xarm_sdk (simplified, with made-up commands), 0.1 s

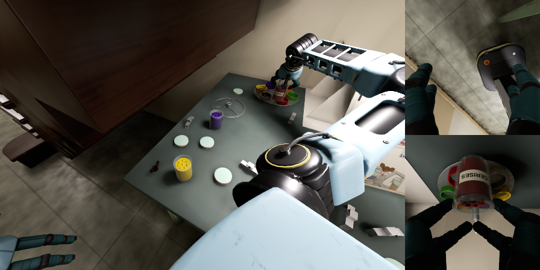R 260 -799 134, 17 -61 -77, 96 26 0, 51, tips 19 -32 131, 19 35 131, -19 8 126, -19 -8 125. L 364 178 50, 0 0 -100, -34 -94 0, 112, tips 19 66 131, 19 -66 131, -19 -66 131, -19 66 131. Base. Head -47 46. Camera 106 -61 440, 47 -51 -72, -73 -68 0
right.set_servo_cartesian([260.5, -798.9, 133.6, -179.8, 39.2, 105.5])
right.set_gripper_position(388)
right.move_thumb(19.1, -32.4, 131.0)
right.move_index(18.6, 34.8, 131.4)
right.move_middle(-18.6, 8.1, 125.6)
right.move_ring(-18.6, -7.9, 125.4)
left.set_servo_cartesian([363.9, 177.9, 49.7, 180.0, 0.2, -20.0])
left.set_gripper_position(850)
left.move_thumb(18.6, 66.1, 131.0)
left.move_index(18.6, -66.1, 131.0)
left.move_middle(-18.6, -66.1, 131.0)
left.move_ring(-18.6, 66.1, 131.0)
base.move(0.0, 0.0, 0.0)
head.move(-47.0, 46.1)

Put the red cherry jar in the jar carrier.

right.set_servo_cartesian([243.9, -849.9, 139.5, -180.0, 40.2, 82.4])
right.set_gripper_position(278)
right.move_thumb(18.9, -14.5, 127.5)
right.move_index(18.6, 7.2, 124.2)
right.move_middle(-18.6, 7.3, 125.2)
right.move_ring(-18.6, -7.8, 125.4)
left.set_servo_cartesian([363.9, 178.0, 49.6, 179.9, 0.2, -20.0])
base.move(-0.2, 0.0, 0.0)
head.move(-46.9, 46.0)
